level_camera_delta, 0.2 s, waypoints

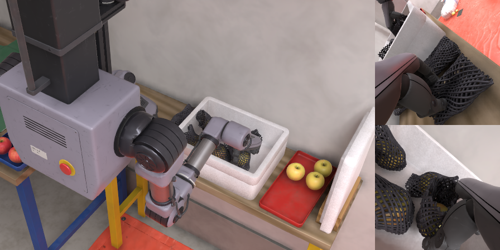R 230 1315 1240, 0 100 0, 52 0 86, 59, tips 15 8 124, 24 81 125, 5 82 125, -12 43 56, -28 40 51. L -105 1349 1415, 14 97 22, -85 0 52, 13, tips 15 -32 124, 22 -60 125, 5 -61 125, -11 -40 66, -27 -38 59. Base. Camera 1376, 2 69 73, 100 -3 0

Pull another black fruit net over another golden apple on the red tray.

R500503500500501500486t501515499i499492499m500492498r500499501l500500500 L500500500499499500487t501491497i500506499m500505498r500500497l500500497 B500500500
